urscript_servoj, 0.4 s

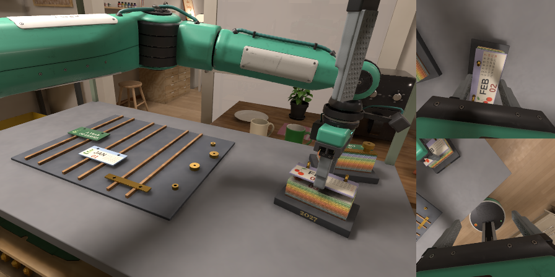R joints 118 27 -90 102 -63 97 -103, 498 -60 334, 0 0 -100, 0 -100 0, 110. L joints 95 21 -102 67 98 -83 -24, 727 124 92, -1 0 -100, -94 -35 1, 57. Torso joints 619. Base. Camera 269 -131 387, 48 76 -43, 86 -51 4
servoj([2.0647, 0.4700, -1.5735, 1.7863, -1.0937, 1.6881, -1.7973]) # right
rq_move(0) # right
servoj([1.6549, 0.3584, -1.7716, 1.1663, 1.7132, -1.4456, -0.4199]) # left
rq_move(123) # left
set_torso([0.619])
set_base([0.000, 0.000, 0.0000])

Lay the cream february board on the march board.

servoj([1.6410, 0.3589, -1.7731, 1.1661, 1.7031, -1.4336, -0.4194]) # left
rq_move(148) # left
set_base([0.000, 0.000, -0.0002])
